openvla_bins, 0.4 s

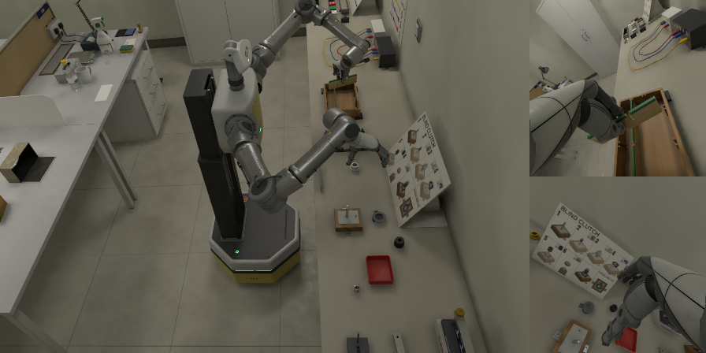R 368 -59 1530, 11 68 72, 99 -3 -12, 104, tips 9 -10 133, 25 112 135, 6 113 135, -11 113 131. L 401 -502 2176, 8 64 76, 35 70 -63, 1, tips 17 -40 134, 26 -56 135, 7 -58 135, -11 -47 60. Base. Camera 1445, -11 -68 -72

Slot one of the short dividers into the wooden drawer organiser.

128 128 128 128 128 128 255 128 128 128 128 128 128 128 128 128 128 128 128 133 121 189 133 162 164 0 127 128 128 128 128 128 128 128 128 128 128 128 128 128 128
